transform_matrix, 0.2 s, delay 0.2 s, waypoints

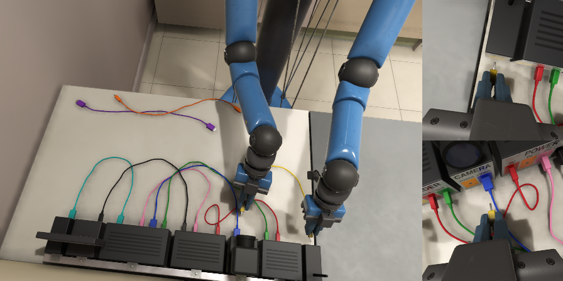R 672 -114 71, 54 -8 -84, -15 -99 1, 10. L 720 84 63, 43 2 -90, 4 -100 0, 10. Base. Camera 851 -216 888, -41 -2 -91, -12 99 3
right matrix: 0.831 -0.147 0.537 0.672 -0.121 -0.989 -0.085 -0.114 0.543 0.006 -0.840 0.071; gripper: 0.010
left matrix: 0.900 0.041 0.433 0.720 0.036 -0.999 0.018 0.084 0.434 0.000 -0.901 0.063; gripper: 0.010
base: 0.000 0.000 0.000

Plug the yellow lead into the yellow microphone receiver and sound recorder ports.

right matrix: 0.839 0.010 0.544 0.687 0.012 -1.000 0.000 -0.093 0.544 0.006 -0.839 0.072; gripper: 0.000
left matrix: 0.901 0.014 0.433 0.722 0.013 -1.000 0.007 0.083 0.433 0.000 -0.901 0.044; gripper: 0.000
base: 0.000 -0.001 0.000
